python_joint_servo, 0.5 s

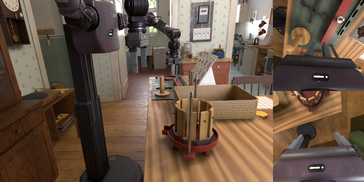R joints -17 122 15 122 -69 24 135, 392 -350 337, 0 0 -100, 0 -100 0, 110. L joints 100 58 -123 99 -65 1 71, 459 325 161, 0 1 -100, 85 52 0, 26. Torso joints 917. Base. Camera 570 -954 447, -29 90 -31, 95 29 -6
right.servo_j([-0.294, 2.136, 0.266, 2.122, -1.208, 0.412, 2.359])
right.gripper.move(0.110)
left.servo_j([1.743, 1.016, -2.148, 1.734, -1.135, 0.017, 1.247])
left.gripper.move(0.026)
torso.move(0.917)
base.move(0.000, 0.000, 0.000)

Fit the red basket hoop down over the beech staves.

right.servo_j([-0.298, 2.138, 0.268, 2.119, -1.206, 0.412, 2.359])
left.servo_j([1.705, 1.210, -2.134, 1.485, -1.136, 0.077, 1.194])
